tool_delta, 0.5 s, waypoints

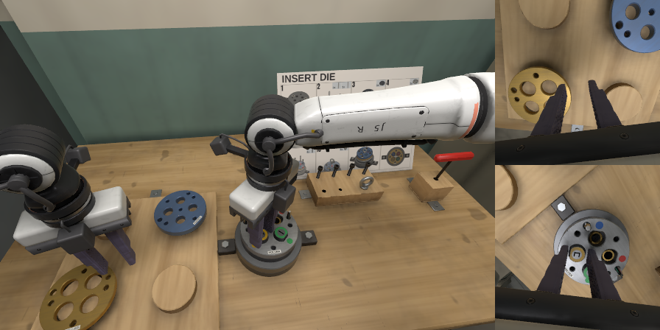R 30 422 249, 0 100 0, 62 0 78, 32. L -247 431 195, 0 100 0, 93 0 37, 38. Base. Camera 501, 0 68 73, 100 0 0

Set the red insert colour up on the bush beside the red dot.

R496501481 L518492499
